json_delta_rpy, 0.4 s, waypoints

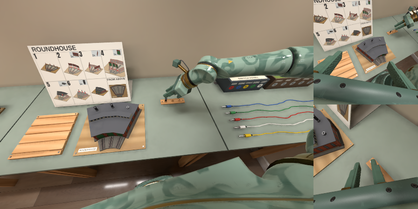R 482 -162 100, 38 49 -78, 79 -61 0, 26. L 337 347 324, 54 -54 -64, -71 -70 -1, 110. Base. Camera 143 -19 474, 59 -16 -79, -25 -97 0

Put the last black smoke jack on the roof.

{"right": {"position": {"x": 12.8, "y": -16.7, "z": -48.7}, "rotation": {"roll": -0.1, "pitch": 0.3, "yaw": -1.0}}, "left": {"position": {"x": 0.4, "y": 0.3, "z": -0.3}}}
